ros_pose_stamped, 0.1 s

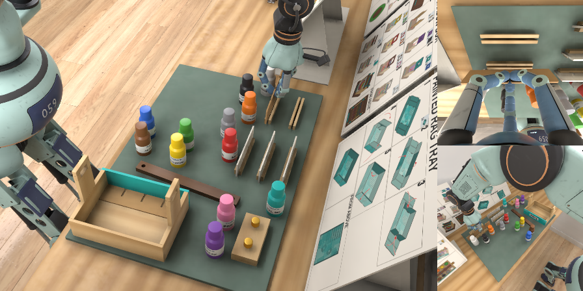R 586 153 74, -5 1 -100, -55 -83 2, 3, tips 0 -9 145, 8 4 145, -9 5 146. Base. Camera 676 -772 821, -17 68 -72, 97 26 2
pose: {position: {x: 0.5863, y: 0.1535, z: 0.0744}, orientation: {x: 0.957, y: -0.290, z: -0.023, w: 0.002}}
gripper: {position: 0.0027}
thumb: {thumb_x: 0.0000, thumb_y: -0.0090, thumb_z: 0.1454}
index: {index_x: 0.0075, index_y: 0.0036, index_z: 0.1451}
middle: {middle_x: -0.0093, middle_y: 0.0052, middle_z: 0.1459}
base: {forward: 0.0000, left: 0.0000, turn_left: 0.000}

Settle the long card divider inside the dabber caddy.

pose: {position: {x: 0.5863, y: 0.1535, z: 0.1152}, orientation: {x: 0.957, y: -0.290, z: -0.024, w: 0.002}}
gripper: {position: 0.0000}
thumb: {thumb_x: 0.0000, thumb_y: -0.0057, thumb_z: 0.1438}
index: {index_x: 0.0037, index_y: 0.0037, index_z: 0.1438}
middle: {middle_x: -0.0035, middle_y: 0.0011, middle_z: 0.1427}
base: {forward: 0.0001, left: 0.0001, turn_left: 0.000}
